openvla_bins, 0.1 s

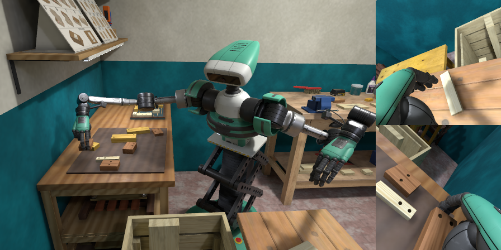R -499 91 1206, -2 92 39, 20 38 -90, 78, tips 15 1 125, 23 93 126, 6 93 125, -10 42 56, -22 42 51. L 455 165 811, -4 93 37, 85 -17 50, 96, tips 15 12 123, 21 -106 124, 4 -106 125, -13 -107 122, -28 -104 102. Base. Camera 649, 3 -92 -38

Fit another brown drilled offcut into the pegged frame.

128 128 128 128 128 128 167 128 128 128 128 128 128 128 128 128 128 128 128 128 128 128 128 128 128 128 128 128 255 128 128 128 128 128 128 128 128 128 128 128 128 128 128 128 129 126 123
